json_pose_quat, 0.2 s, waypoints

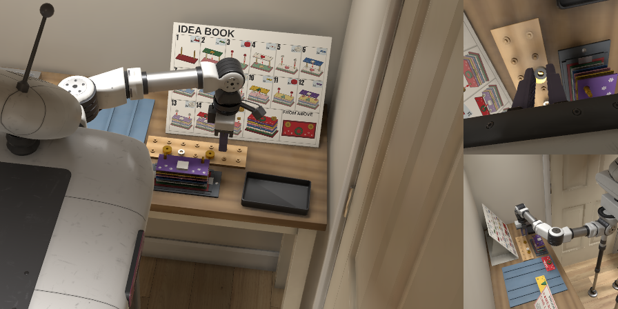R 721 -314 74, -1 0 -100, -100 0 1, 17. Base. Camera -738 -356 1434, 72 1 -69, 8 -99 7
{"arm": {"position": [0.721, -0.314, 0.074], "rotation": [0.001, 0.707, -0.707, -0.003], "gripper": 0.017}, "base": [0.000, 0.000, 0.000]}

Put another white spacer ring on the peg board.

{"arm": {"position": [0.728, -0.319, 0.049], "rotation": [0.001, 0.706, -0.708, 0.000], "gripper": 0.010}}
